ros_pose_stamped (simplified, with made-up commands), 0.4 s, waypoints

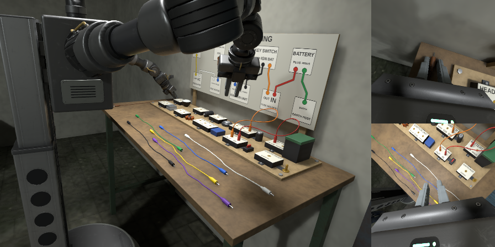R 468 -346 275, 25 47 -85, 87 -49 -1, 20. L 710 629 21, 68 15 -72, 21 -98 0, 21. Base. Camera 12 -940 415, 43 84 -33, 90 -43 6
right_pose: {position: {x: 0.4680, y: -0.3464, z: 0.2754}, orientation: {x: -0.831, y: -0.483, z: -0.236, w: 0.144}}
right_gripper: {position: 0.0199}
left_pose: {position: {x: 0.7096, y: 0.6287, z: 0.0208}, orientation: {x: -0.923, y: -0.099, z: -0.371, w: 0.041}}
left_gripper: {position: 0.0206}
base: {forward: 0.0000, left: 0.0000, turn_left: 0.000}

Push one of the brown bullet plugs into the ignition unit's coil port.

right_pose: {position: {x: 0.4680, y: -0.3465, z: 0.2753}, orientation: {x: -0.830, y: -0.483, z: -0.236, w: 0.144}}
left_pose: {position: {x: 0.7099, y: 0.6288, z: 0.0171}, orientation: {x: -0.922, y: -0.099, z: -0.371, w: 0.042}}
base: {forward: -0.0001, left: 0.0000, turn_left: 0.000}
